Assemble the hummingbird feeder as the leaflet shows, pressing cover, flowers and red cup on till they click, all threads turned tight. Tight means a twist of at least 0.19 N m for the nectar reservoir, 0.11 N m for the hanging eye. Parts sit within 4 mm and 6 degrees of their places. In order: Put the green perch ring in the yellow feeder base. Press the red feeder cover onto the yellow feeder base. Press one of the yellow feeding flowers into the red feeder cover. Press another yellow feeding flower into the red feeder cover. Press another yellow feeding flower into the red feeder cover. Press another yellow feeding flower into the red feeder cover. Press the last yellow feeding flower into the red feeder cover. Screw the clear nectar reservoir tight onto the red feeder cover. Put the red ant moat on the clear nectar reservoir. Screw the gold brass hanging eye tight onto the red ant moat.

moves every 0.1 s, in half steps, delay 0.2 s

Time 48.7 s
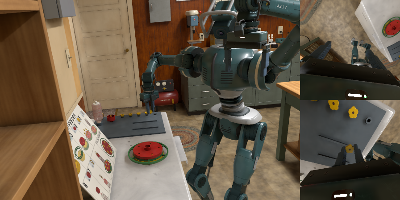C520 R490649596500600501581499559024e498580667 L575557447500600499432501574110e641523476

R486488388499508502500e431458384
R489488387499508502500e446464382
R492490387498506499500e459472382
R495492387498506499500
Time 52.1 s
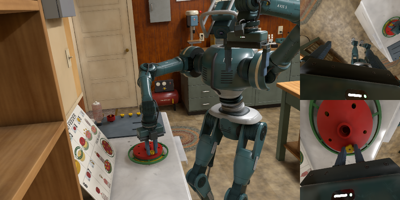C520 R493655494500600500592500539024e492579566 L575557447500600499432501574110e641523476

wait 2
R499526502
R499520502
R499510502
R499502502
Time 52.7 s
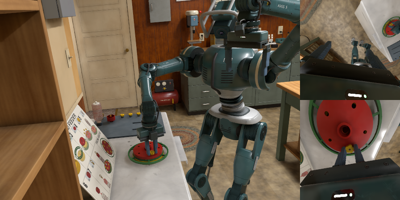C520 R493656494500600500592500539024e492580566 L575557448500600499432501574110e641523476

R500496500
R500492500
hold
R500494500
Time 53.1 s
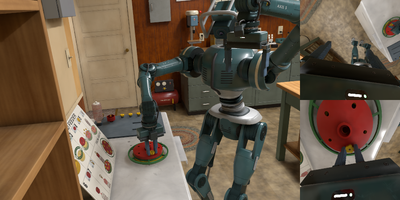C520 R493655494500600500592500539024e491579567 L575557447500600499432501574110e641523476

hold
R500496500
hold
hold
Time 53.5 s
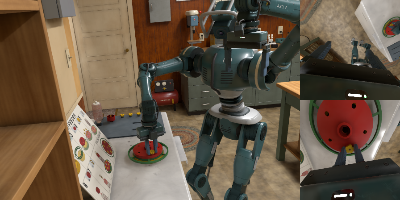C520 R493655494500600500592500539024e491579567 L575557447500600499432501574110e641523476

hold
R499502502
R499506502
R500506500
R500502500500500500512
hold
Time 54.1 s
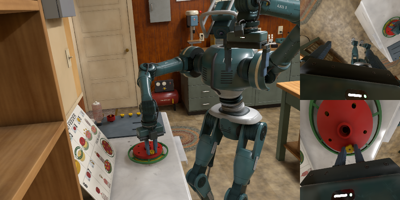C520 R492656494500600500592500539024e491580567 L575557447500600499432501574110e641523476

hold
hold
hold
R500494500
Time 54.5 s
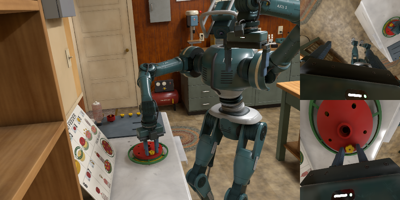C520 R492656494500600500592500539036e491580567 L575557447500600499432501574110e641523476

R502484501
R502468504
R499456510
R498456530500498500500
R497464553500496500500
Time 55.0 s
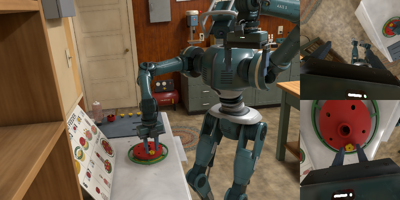C520 R493651495500600500592500539036e490576569 L575557447500600499432501574110e641523476

R493476578500494500500e463468574
R493486597501494498500e462470586
R493492605501494498500
R494496608500492500500
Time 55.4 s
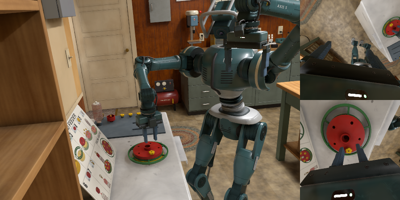C520 R492644505500600499591501541036e485571579 L575557447500600499432501574110e641523476

R492498610502492501500
R492498610503494500500
R492500610501494498500
R491502611501492498500
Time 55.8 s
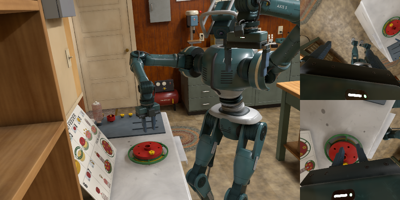C520 R490642529499600499589501546036e478567601 L575557447500600499432501574110e641523476

R491502611503492500500e509504609
R492504610503492500500e518508611
R494506608500492500500e528516614
R492506610500494500500
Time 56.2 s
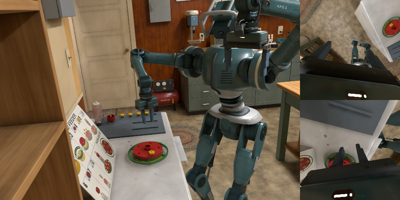C520 R488642556500600500586500552036e480568632 L575557447500600499432501574110e641523476

R492508610503494500500
R492510610503492500500
R492510610503492500500
R492512610503494500500
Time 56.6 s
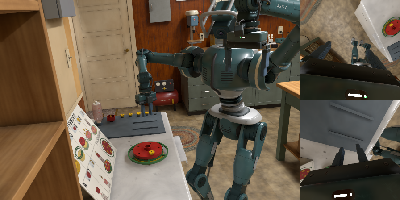C520 R487644577500600499583501555036e487573651 L575557447500600499432501574110e641523476

R491512608503494500500
R491514608501494498500
R492518604500494500500e602546562
R494522598502494501500e596536548
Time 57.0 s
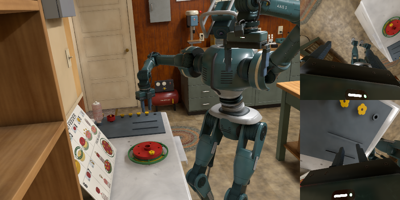C520 R485646600500600500580500560036e505584673 L575557447500600499432501574110e641523476

R495526575503494500500e567522529
R496528550503496500500e541512514
R497522524
R498516509
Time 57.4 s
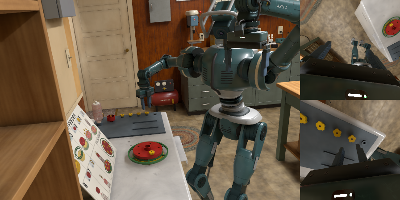C520 R484651622500600500577500564036e527592684 L575557447500600499432501574110e641523476

hold
R498504499
hold
hold
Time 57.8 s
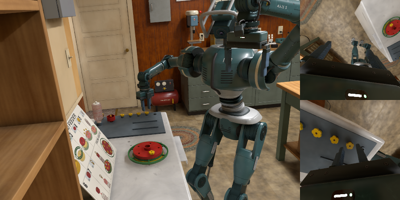C520 R484654624500600500577500564036e528592685 L575557447500600499432501574110e641523476

hold
R501506498
R501512498
R501520498
R501526498
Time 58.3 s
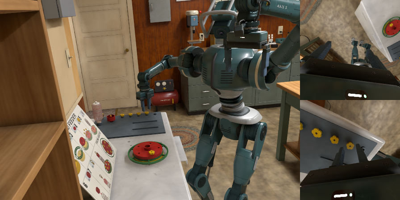C520 R484655623500600500577500564036e527592685 L575557447500600499432501574110e641523476

R500520500
R500512500
R500506500500498500500
hold
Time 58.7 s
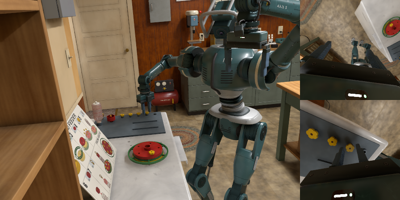C520 R484660623500600500577500564036e526591684 L575557447500600499432501574110e641523476

R500500500
R501500498500500500464
hold
hold
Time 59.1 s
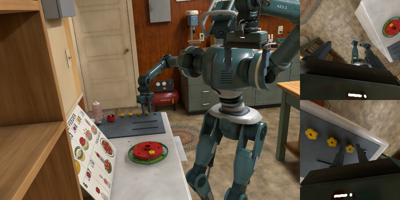C520 R484660623500600500576500565036e526591684 L575557447500600499432501574110e641523476

hold
hold
hold
R500492500
R500482500
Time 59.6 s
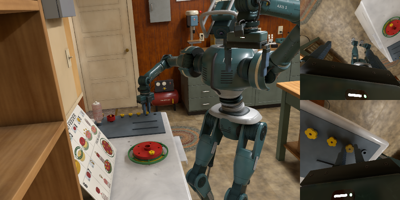C520 R484660623500600500576500565024e526591684 L575557447500600499432501574110e641523476

R501468493e501508498
R499458480500502500500
R497460455500504500500
R495466429500504500500
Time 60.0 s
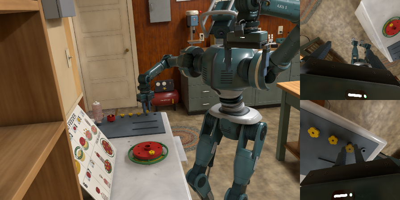C520 R484656623500600500576500565024e526591684 L575557447500600499432501574110e641523476

R495474408500506500500
R495480393498508499500
R495484387498508499500
R495486387499508502500
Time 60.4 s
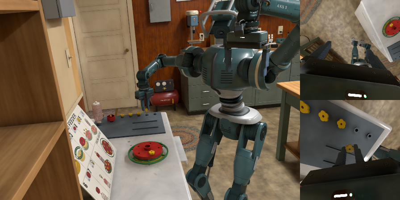C520 R483648606500600501579500561024e506584673 L575557447500600499432501574110e641523476

R495488387499508502500
R495488387497508500500
R495490387497508500500e442460386
R495492387498506499500e454464386
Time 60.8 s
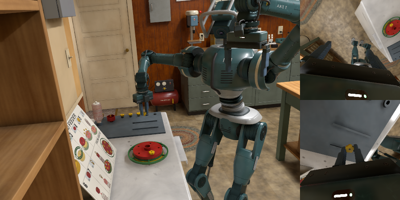C520 R482646584500600501582500557024e490575657 L575557447500600499432501574110e641523476

R493494386498506499500e465472385
R493496388499508502500e476480387
R493496388499508502500e485490389
R495498387497508500500e494496391
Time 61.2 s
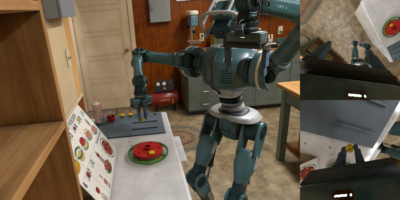C520 R481644559501600501585499552024e479568631 L575557447500600499432501574110e641522476

R495500387497508500500e502500388
R493502388499506502500
R493502388500506500500
R492506390500508500500
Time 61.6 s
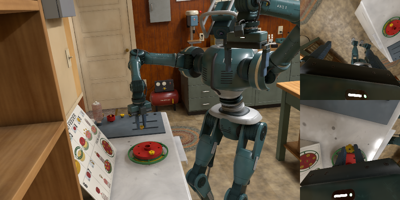C520 R480644535500600500589500547024e478566606 L575557447500600499432501574110e641523476

R492508393499508502500
R493512401499506502500
R496520422499504502500
R495526448499504502500
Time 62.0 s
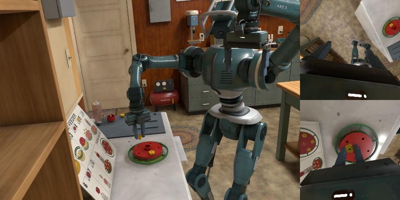C520 R479645507500600501591499541024e485572577 L575557447500600499432501574110e641523476

R494522474
R497514492
R497508500
R499506502
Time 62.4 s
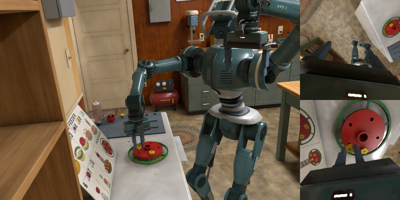C520 R478649497500600500592500539024e489576570 L575557447500600499432501574110e641523476

hold
hold
hold
hold
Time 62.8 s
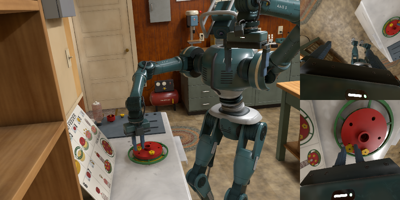C520 R478651497500600500592500539024e490577570 L575557447500600499432501574110e641523476

hold
R497504500
R497508500
R499510502
R499510502
R499510502
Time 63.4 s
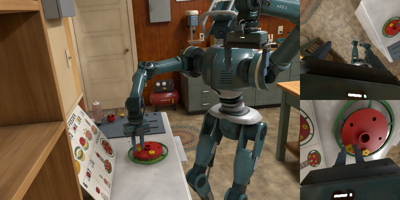C520 R478652497500600500592500539024e490578570 L575557447500600499432501574110e641523476

R499510502
R500514500
R500518500
R500520500
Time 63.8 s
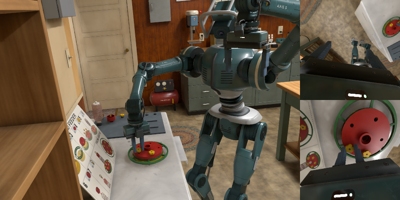C520 R478654498500600500592500539024e490579569 L575557447500600499432501574110e641523476

R499524502
R499528502
R499530502
R499532502
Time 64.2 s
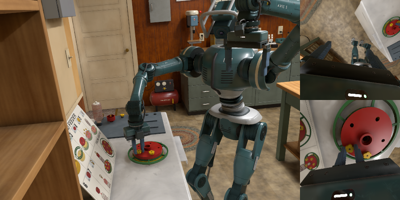C520 R478655498499600500592501539024e490580569 L575557447500600499432501574110e641523476

hold
R499526502
R499522502
R499512502
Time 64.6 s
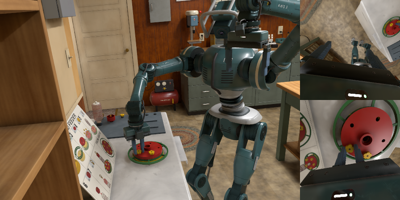C520 R478655498499600500592501539024e490580569 L575557448500600499432501574110e641523476

R499502502
R499496502
R500494500
R500492500
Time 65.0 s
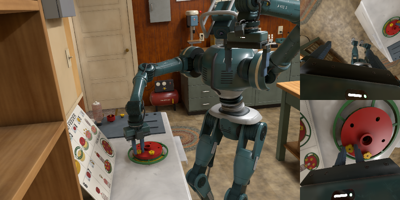C520 R478655498500600500592500539024e490580569 L575557447500600499432501574110e641523476

hold
hold
hold
hold
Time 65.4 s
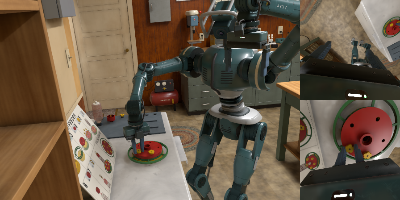C520 R477655498499600500592501539024e490579569 L575557447500600499432501574110e641523476

R500500500
R500504500
R502506501
R502504501500500500512
hold
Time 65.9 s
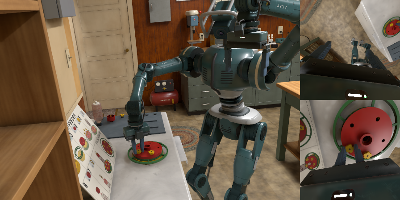C520 R477655498500600500592500539024e490580569 L575557447500600499432501574110e641523476

hold
hold
R500500500
R500492500
R500482500
